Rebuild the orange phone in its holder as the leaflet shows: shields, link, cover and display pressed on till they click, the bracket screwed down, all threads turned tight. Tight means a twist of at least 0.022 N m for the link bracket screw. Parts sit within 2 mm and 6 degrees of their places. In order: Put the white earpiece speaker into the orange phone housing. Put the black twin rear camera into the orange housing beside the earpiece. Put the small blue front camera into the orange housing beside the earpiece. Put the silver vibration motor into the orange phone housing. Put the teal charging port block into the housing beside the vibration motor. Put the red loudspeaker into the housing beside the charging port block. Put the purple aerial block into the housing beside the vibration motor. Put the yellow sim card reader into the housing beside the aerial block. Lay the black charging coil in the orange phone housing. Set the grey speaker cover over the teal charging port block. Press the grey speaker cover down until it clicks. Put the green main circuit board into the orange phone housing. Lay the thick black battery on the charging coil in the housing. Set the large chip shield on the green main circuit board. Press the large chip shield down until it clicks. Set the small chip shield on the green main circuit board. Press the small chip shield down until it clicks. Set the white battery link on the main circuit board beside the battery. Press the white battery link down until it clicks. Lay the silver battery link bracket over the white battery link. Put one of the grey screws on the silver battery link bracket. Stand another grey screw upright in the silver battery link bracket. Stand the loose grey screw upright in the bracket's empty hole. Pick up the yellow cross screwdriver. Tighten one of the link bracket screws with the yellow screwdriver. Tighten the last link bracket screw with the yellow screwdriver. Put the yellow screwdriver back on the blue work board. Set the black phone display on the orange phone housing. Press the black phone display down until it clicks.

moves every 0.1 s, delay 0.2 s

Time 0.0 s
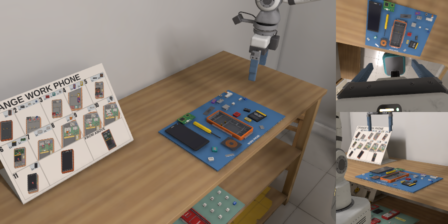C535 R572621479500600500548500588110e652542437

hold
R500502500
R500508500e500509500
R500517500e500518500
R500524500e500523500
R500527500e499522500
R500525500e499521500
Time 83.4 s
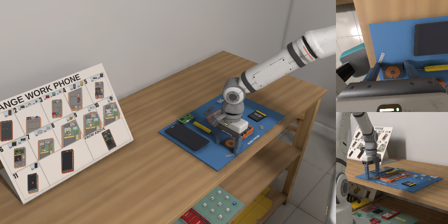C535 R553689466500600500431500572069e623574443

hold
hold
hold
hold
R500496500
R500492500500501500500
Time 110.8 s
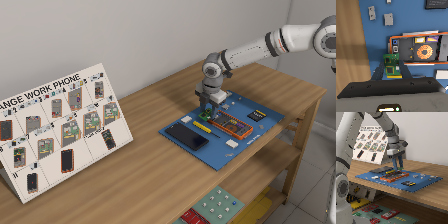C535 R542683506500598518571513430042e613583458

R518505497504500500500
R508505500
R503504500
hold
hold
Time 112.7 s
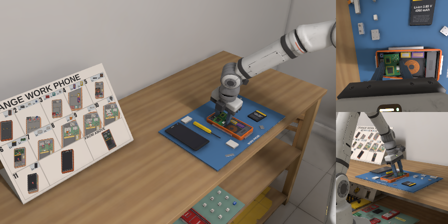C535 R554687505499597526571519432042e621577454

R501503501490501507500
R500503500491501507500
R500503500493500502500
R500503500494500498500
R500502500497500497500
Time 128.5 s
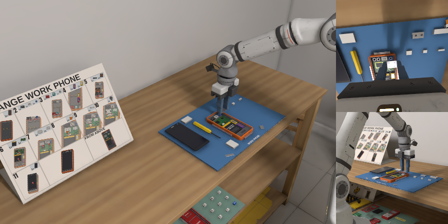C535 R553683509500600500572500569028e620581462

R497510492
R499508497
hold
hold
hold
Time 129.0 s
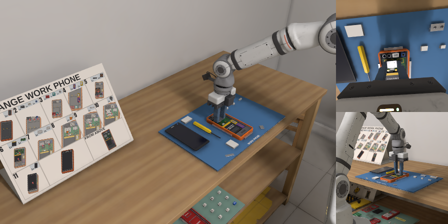C535 R551688504500600500572500569028e618581461

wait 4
R500502500
R500505500
R500505500
R500503500
hold
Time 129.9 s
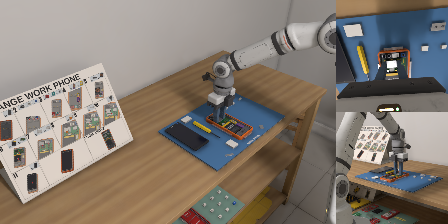C535 R551689504500600500572500569028e617582461

R500501500
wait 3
R500500500500500500503
hold
hold
R500499500
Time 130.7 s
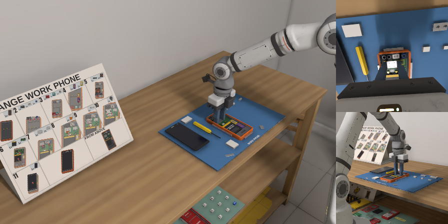C535 R551690504500600500572500569028e617582462

R500497500
R500495500
R501494500
R501495500
R500496500
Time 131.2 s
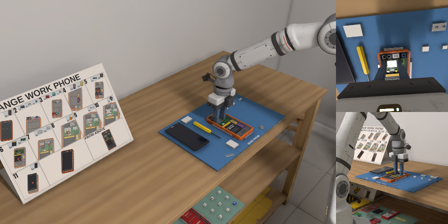C535 R551688504500600500572500569031e618582461

hold
R500499500
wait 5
R502500502500500500469
R505500504
R506500505
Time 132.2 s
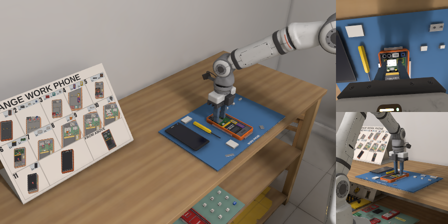C535 R551687504500600500572500569031e618581461

R506500505
R505501505
R505501505
R505501505
R505500505
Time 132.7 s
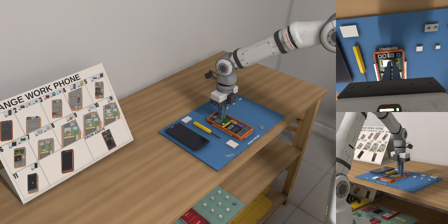C535 R554687507500600500572500569000e620581462

R504502503
R501505501
R500505500
R499504499
R499502498
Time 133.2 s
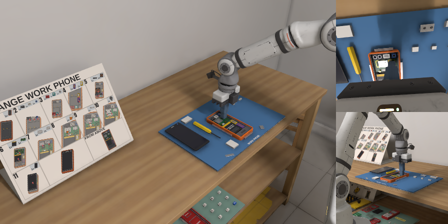C535 R555688509500600500572500569000e620581463

R498501497
R497500497
R497500497
R498500498
R498500498
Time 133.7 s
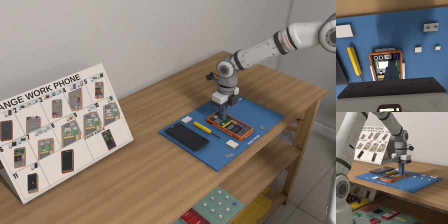C535 R554690508500600500572500569000e619582463

hold
R499500499
hold
hold
R500499500
R501498501
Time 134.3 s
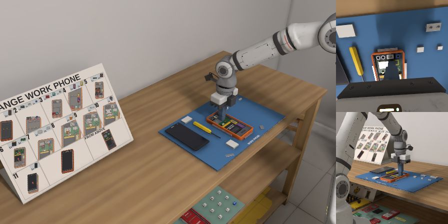C535 R553690507500600500572500569000e619582462

R502496501
R502495501
hold
R500499501
hold
hold
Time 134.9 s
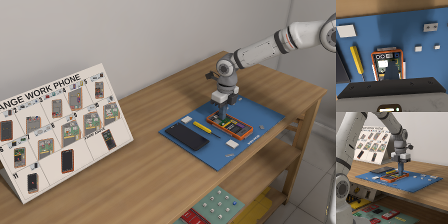C535 R554688507500600500572500569000e619581462

hold
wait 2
R495499495
R491499491
R489499489
R490500490
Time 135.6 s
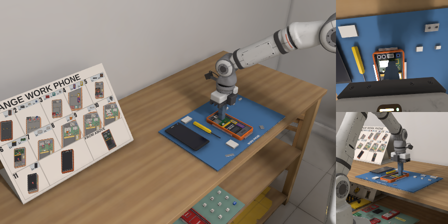C535 R552688506500600500572500569000e618581462

R493501494
R497503498
R500504500
R501504500
R501505500
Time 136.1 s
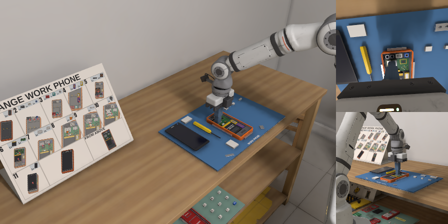C535 R549689503500600500572500569000e617582461

R501508500
R501511500
R501513500
hold
hold
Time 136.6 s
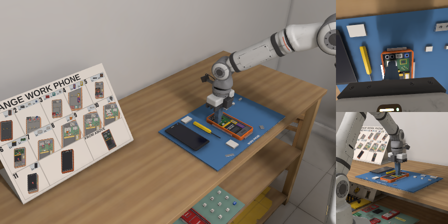C535 R549689503499600500572500569000e616582461

hold
hold
R501510500
R501506500
R501504500
R501503500
R501502500
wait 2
R501499500
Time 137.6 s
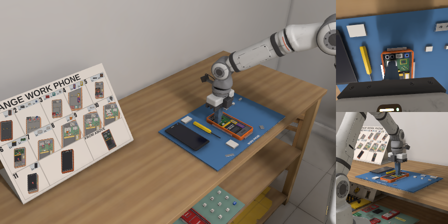C535 R549689503500600500572500569000e617582461

R502495500500500500523
R505490499500502500500
R512487498500504500500
R524489496500509500500
R534492494500514500500
R542495493500517500500
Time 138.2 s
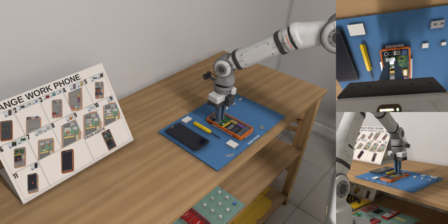C535 R552685503500600500574500567017e620580459

R545498492500518500500
R546500492500518500500
R546500492500518499500
R543501492499517499500
R539502493499516500500
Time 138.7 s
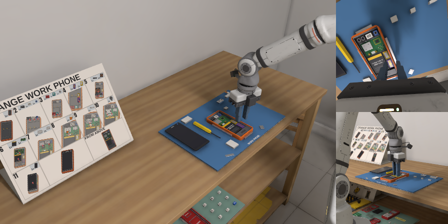C535 R573683499499600500591500542023e635571453

R528505495500512500500
R517508497500507499500
R507508499
R502506500
hold
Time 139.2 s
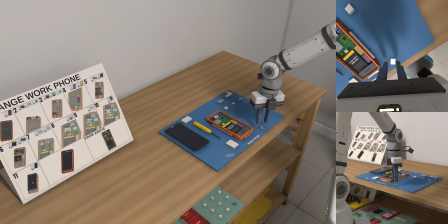C535 R591686495500600500598500518023e644567449

R500501500
hold
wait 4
R500501499500506500500
R499501499500510500500
R499504499500507500500
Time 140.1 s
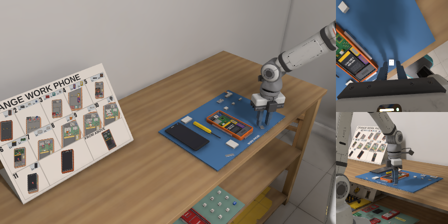C535 R591687495500600499598500517023e644567449

R500506499
R501507500
R500505500
R500504500
hold
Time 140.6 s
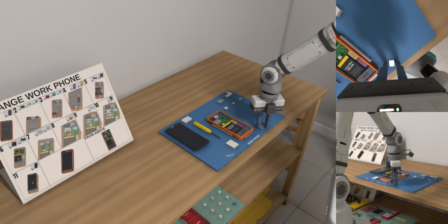C535 R591689495500600499600500509023e642568450

R500501500
R500500500500500500490
hold
hold
R500500500
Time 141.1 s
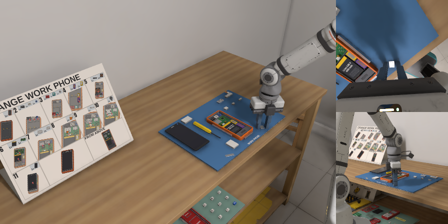C535 R591690495500600499600500509023e642568451

hold
hold
R500496500
R499491500500501500500
R494487502500505501500
R487485505500510501500
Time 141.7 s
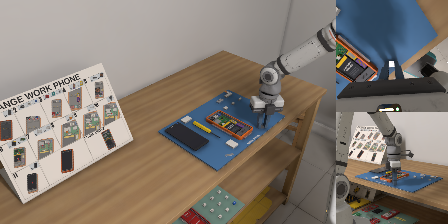C535 R591689495500600499600500508015e643568450

R474485511500518502500
R461489515501526502500
R453495518501532503500
R450499519501535503500
R452501519501534503500
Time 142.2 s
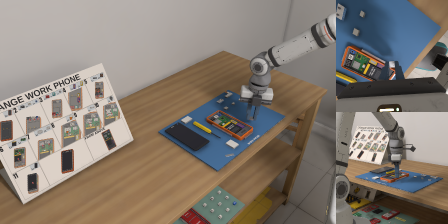C535 R578683500498600501597502477015e639569452

R456503517502531503500
R468506512502523503500
R480508507501514502500
R491508504
R498507502
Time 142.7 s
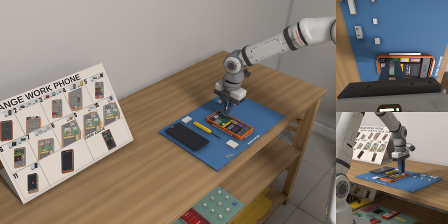C535 R555685509495600505571507430015e623578460

hold
hold
hold
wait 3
R500502500
R500504500500501500500
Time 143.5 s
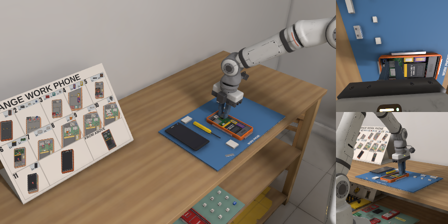C535 R555687509495600505570508429015e622579461

R500505500
R500503499
R500502499
R500501500
hold
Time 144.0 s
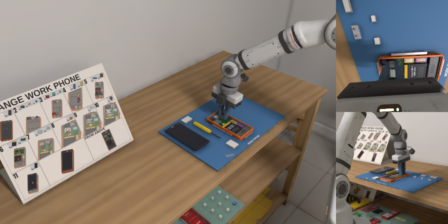C535 R555688509495600505570508429015e622579461

hold
R500500500500500500503
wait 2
R500499500
R500498500
R500496500
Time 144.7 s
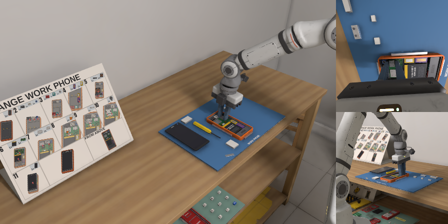C535 R555688509495600505570508429018e622579461

R500495500
R500494500
R500495500
hold
hold
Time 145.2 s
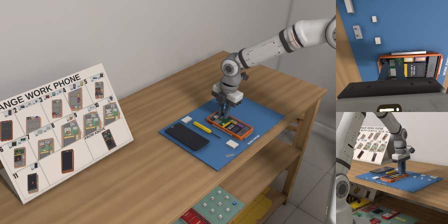C535 R555687509495600505570508429018e622579461

R500499500
hold
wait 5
R500501500499500499482
R500503500497500497500
R500504500496500496500
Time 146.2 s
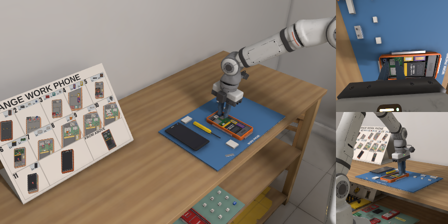C535 R555686509495600505570507429018e622579461

R500504500496500496500
R500503500
R500504500
R500504500
R500504500
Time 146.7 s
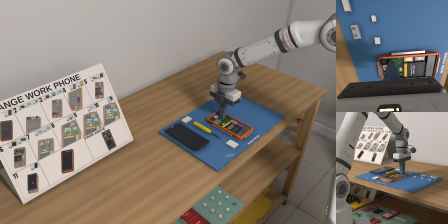C535 R555688509500600500570500428000e620581463

hold
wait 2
R501505500
R501508500
R500510500
R500512500
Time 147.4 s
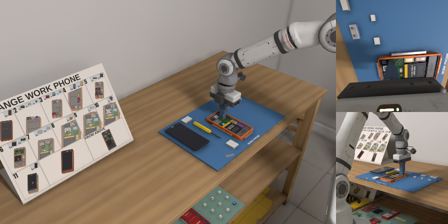C535 R555689509500600500570501428000e619581463

hold
hold
R501508500
R501505500
R501504500
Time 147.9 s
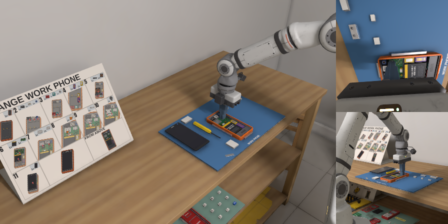C535 R555689509499600500570501428000e619582463

R501502500
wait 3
R500499500
R501495501500501499518
R502490506500505500500
R503486514500510500500
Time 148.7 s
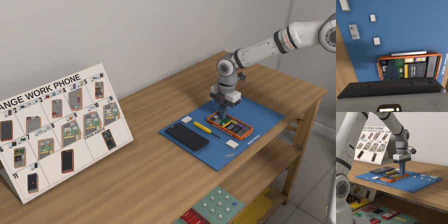C535 R555688509500600500570500428000e619582463

R506488528500519500500
R508493540500529500500
R511497549500535500500
R512499553500538500500
R512500554500539500500
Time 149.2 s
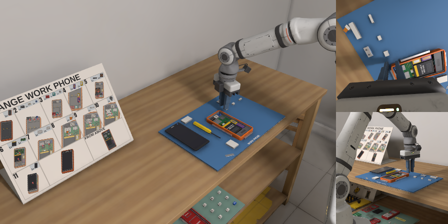C535 R558683526500600500535500406018e621584470

R511501553500539500500
R511501550501537499500
R510503545501533499500
R507505533501524500500
R505508520501514500500
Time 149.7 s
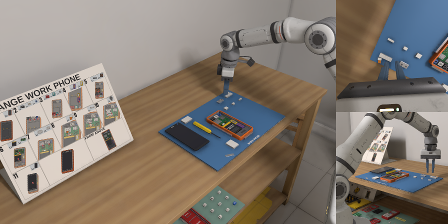C535 R564683551501600499472500404018e620592483

R502507509501507500500
R500506503
R500503500
hold
hold
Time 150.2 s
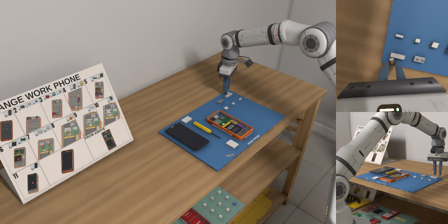C535 R566687559501600500454500411018e620598490

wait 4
R500501500
hold
R500503500
R500505500
R500505500
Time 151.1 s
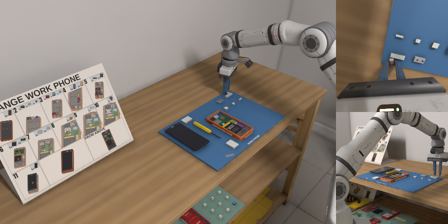C535 R566687559501600500454500411018e620598490

R500504500
hold
R500502500
hold
hold
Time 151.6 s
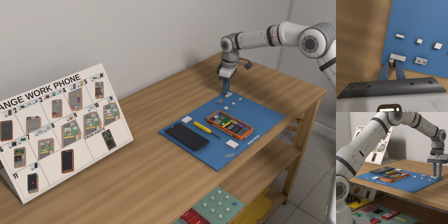C535 R565689559501600500454500411018e619599490

R500499499500500500492
hold
hold
hold
hold
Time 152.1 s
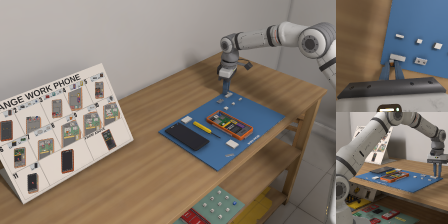C535 R565690558501600500454500411012e619599490

hold
R501496500
R501492500500499500500
R500488497500495500500
R499486492500490500500
R497487484500480500500
R497490478500470500500
